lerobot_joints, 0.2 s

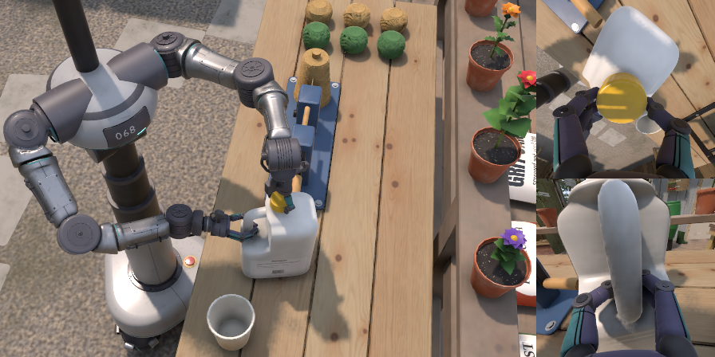R joints 57 13 88 84 -42 27 15, 409 115 156, 66 74 -10, 75 -67 0, 2, tips 0 -7 93, 8 6 95, -8 7 95. L joints 101 23 86 55 98 96 26, 445 160 267, 0 0 -100, 99 -11 0, 41, tips 0 23 96, 8 -30 96, -8 -28 97. Torso joints 383. Camera 961 -319 1385, -43 37 -83, 64 77 1
{"right_j1.pos": 56.9, "right_j2.pos": 12.7, "right_j3.pos": 87.7, "right_j4.pos": 83.8, "right_j5.pos": -42.0, "right_j6.pos": 27.3, "right_j7.pos": 14.8, "right_grip.pos": 2, "right_thumb_x.pos": 0.0, "right_thumb_y.pos": -7.0, "right_thumb_z.pos": 93.4, "right_index_x.pos": 7.6, "right_index_y.pos": 5.6, "right_index_z.pos": 95.1, "right_middle_x.pos": -7.6, "right_middle_y.pos": 6.7, "right_middle_z.pos": 95.3, "left_j1.pos": 101.5, "left_j2.pos": 23.4, "left_j3.pos": 86.2, "left_j4.pos": 55.1, "left_j5.pos": 98.3, "left_j6.pos": 96.4, "left_j7.pos": 25.6, "left_grip.pos": 49, "left_thumb_x.pos": 0.0, "left_thumb_y.pos": 22.9, "left_thumb_z.pos": 96.0, "left_index_x.pos": 7.6, "left_index_y.pos": -29.9, "left_index_z.pos": 96.5, "left_middle_x.pos": -7.6, "left_middle_y.pos": -28.1, "left_middle_z.pos": 96.6, "t1.pos": 382.9}

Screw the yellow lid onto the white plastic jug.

{"right_j1.pos": 56.8, "right_j2.pos": 12.6, "right_j3.pos": 87.9, "right_j4.pos": 83.3, "right_j5.pos": -42.3, "right_j6.pos": 26.9, "right_j7.pos": 15.0, "right_grip.pos": 0, "right_thumb_x.pos": 0.0, "right_thumb_y.pos": 0.4, "right_thumb_z.pos": 90.5, "right_index_x.pos": 7.6, "right_index_y.pos": 1.9, "right_index_z.pos": 93.8, "right_middle_x.pos": -7.6, "right_middle_y.pos": 1.1, "right_middle_z.pos": 93.1, "left_j1.pos": 99.5, "left_j2.pos": 23.8, "left_j3.pos": 89.5, "left_j4.pos": 54.9, "left_j5.pos": 95.1, "left_j6.pos": 97.2, "left_j7.pos": 1.2, "left_grip.pos": 31, "left_thumb_x.pos": 0.0, "left_thumb_y.pos": 15.4, "left_thumb_z.pos": 94.5, "left_index_x.pos": 7.6, "left_index_y.pos": -13.6, "left_index_z.pos": 94.6, "left_middle_x.pos": -7.6, "left_middle_y.pos": -13.9, "left_middle_z.pos": 94.8, "t1.pos": 383.2}
